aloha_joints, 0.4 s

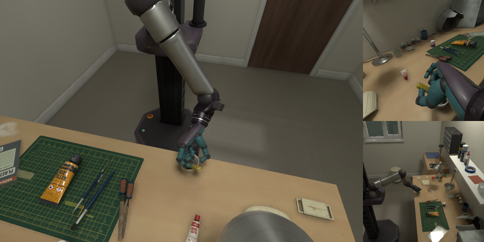R joints -12 71 34 95 47 -68 19, 614 281 82, 61 42 -67, 60 -80 5, 18, tips 17 24 106, 17 70 108, 6 43 74, -10 40 65, -21 39 58. Torso joints 706. Camera 928 297 632, -66 -14 -73, -23 97 1
[-0.210, 1.237, 0.601, 1.650, 0.825, -1.180, 0.339, 0.19, 0.017, 0.024, 0.106, 0.017, 0.070, 0.108, 0.006, 0.043, 0.074, -0.010, 0.040, 0.065, -0.021, 0.039, 0.058, 0.706]

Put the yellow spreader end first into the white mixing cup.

[-0.159, 1.070, 0.650, 1.843, 0.886, -1.213, 0.351, 0.26, 0.016, 0.018, 0.107, 0.016, 0.075, 0.108, 0.006, 0.043, 0.074, -0.010, 0.040, 0.066, -0.021, 0.039, 0.060, 0.706]
